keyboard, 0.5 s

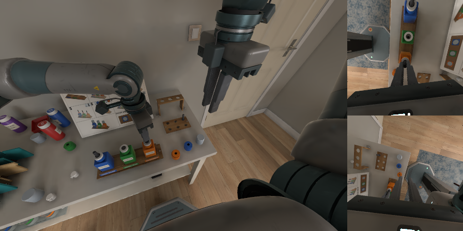R 106 225 247, 0 100 0, 42 0 -91, 21. L -115 411 257, 0 100 0, -54 0 84, 11. Base. Camera 1383, 0 74 67, 100 -1 0

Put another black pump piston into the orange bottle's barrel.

L> f16 x3
